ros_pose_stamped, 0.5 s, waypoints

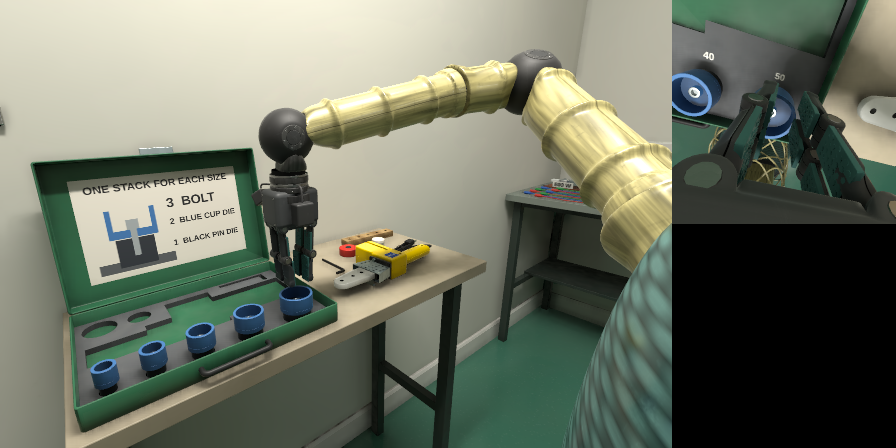R 615 -190 892, 1 0 -100, -26 -97 0, 23. Base. Camera 202 214 1142, 59 -76 -28, -79 -61 -2
pose: {position: {x: 0.6154, y: -0.1897, z: 0.8915}, orientation: {x: 0.991, y: -0.131, z: 0.005, w: 0.000}}
gripper: {position: 0.0232}
base: {forward: 0.0000, left: 0.0000, turn_left: 0.000}

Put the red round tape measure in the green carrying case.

pose: {position: {x: 0.6564, y: -0.3382, z: 0.8981}, orientation: {x: 0.991, y: -0.131, z: 0.026, w: 0.001}}
gripper: {position: 0.0462}
base: {forward: -0.0001, left: 0.0000, turn_left: 0.000}
